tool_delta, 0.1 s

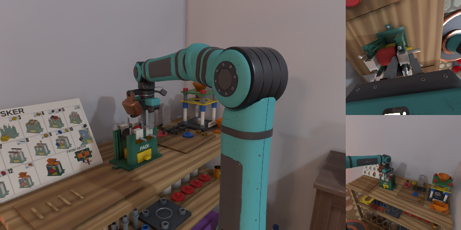R -107 303 968, 0 100 0, 76 0 -65, 33. Base. Camera 464, 0 26 97, 100 0 0

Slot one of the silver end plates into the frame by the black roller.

R501500465500500500500 B500500500
